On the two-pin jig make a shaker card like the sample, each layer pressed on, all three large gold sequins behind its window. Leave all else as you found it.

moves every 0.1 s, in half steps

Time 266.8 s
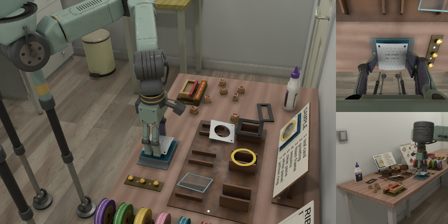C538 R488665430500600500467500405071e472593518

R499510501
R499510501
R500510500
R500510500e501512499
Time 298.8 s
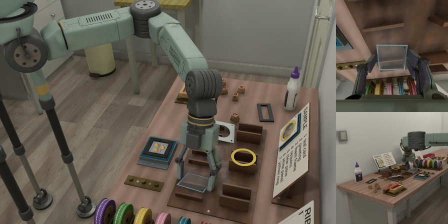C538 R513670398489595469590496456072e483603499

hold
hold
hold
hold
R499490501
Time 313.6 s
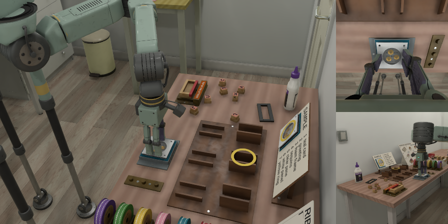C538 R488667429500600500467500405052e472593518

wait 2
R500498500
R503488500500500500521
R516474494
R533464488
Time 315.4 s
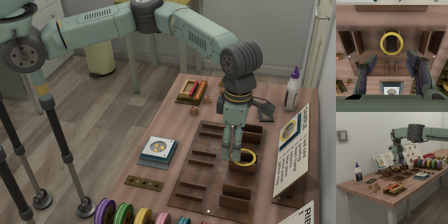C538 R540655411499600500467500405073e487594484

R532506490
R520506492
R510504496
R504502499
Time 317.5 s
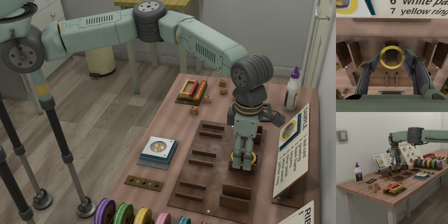C538 R545663410500600500468500405063e488598480

hold
hold
R497492500
R493482501
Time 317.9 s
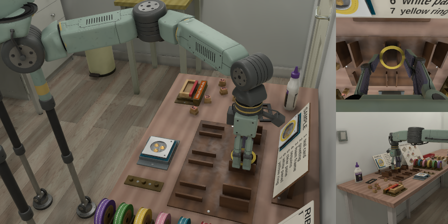C538 R545662410500600500468500405063e488597480

R474476510
R451480518
R427486527
R408492533
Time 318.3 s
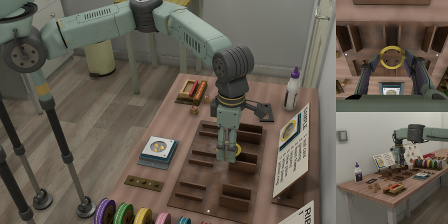C538 R533658414501600500468500405063e486594489

R400498536
R401502535
R400506536e472496564
R397508536e471500563
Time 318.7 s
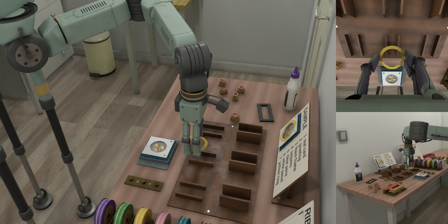C538 R512658421501600500468500405063e480591504

R400512536e470500558
R401516535e471504551
R415518529e474502543
R436518522e482502528
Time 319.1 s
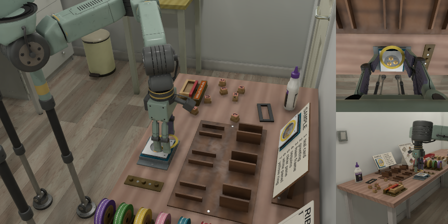C538 R493662428501600500468500405063e474591515

R457520515e490506515
R474518508e495510510
R488514505
R496508501
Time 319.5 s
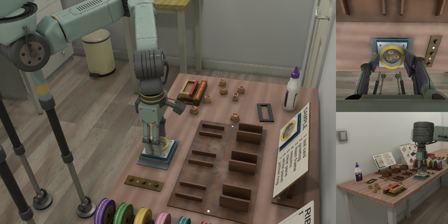C538 R488665429500600500468500405063e472593518

R500504500
hold
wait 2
R500502500
R500504500500502500500
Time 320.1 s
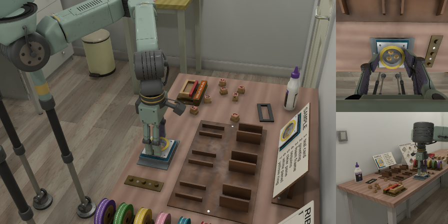C538 R488665429500600500468500405063e472593518

R500506500
R500506500
R500506500
R500504500500500500505
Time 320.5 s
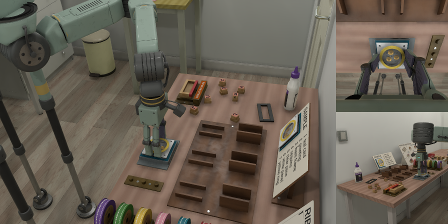C538 R488667429500600500467500406063e472594518

hold
hold
hold
hold
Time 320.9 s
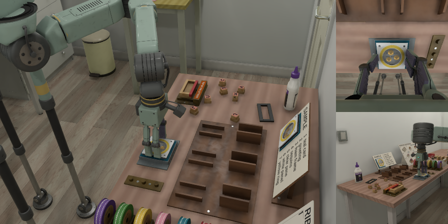C538 R488667429500600500467500406068e472594518

R500496500
R500494500
hold
hold
hold
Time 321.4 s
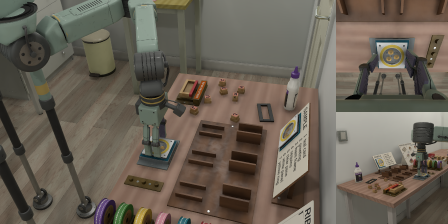C538 R488666429500600500467500406068e472593518

R500500500500500500477
hold
hold
hold
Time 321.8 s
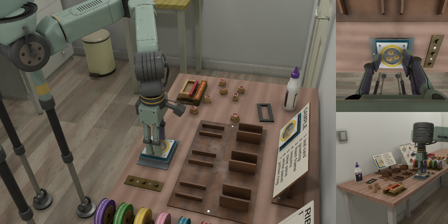C538 R488666429500600500467500406049e472593518

hold
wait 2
R500502500
R500504500
R500506500
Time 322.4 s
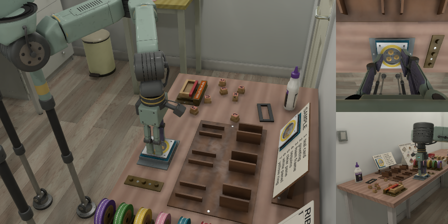C538 R488666429500600500467500406045e472594518

R500508500
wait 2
R500500500
R500490500500500500540
R499474501500500500540
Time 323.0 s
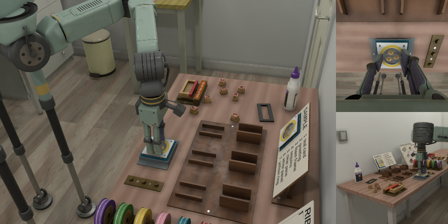C538 R488666429500600500467500406046e472593518

R497456503500500500540
R490442504500500500540
R483432505500500500534
R480438508
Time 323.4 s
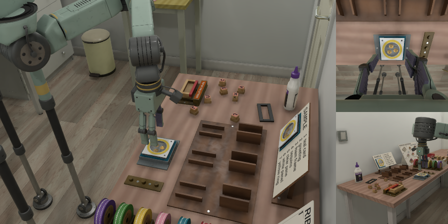C538 R486654430500600500467500406074e470587519

R481450506
R489466502
R494476500
R499486501
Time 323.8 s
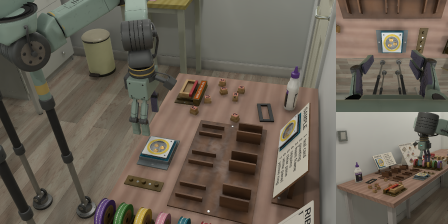C538 R483646431500600500467500406090e468583520

R500492500
R500496500
hold
hold
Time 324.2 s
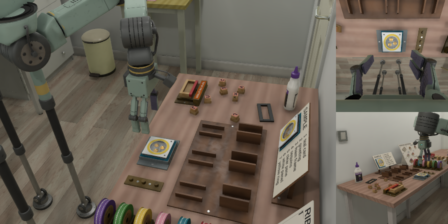C538 R483645431500600500467500406090e468582520

hold
hold
hold
hold
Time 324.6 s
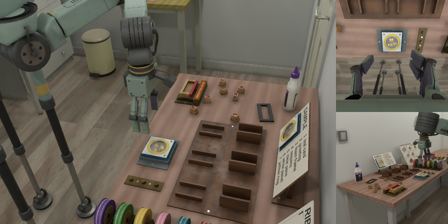C538 R483645431500600500467500406090e468582520

hold
hold
hold
hold
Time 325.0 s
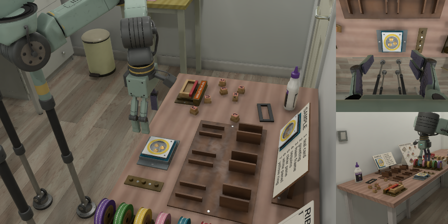C538 R483645431500600500467500406090e468582520

done
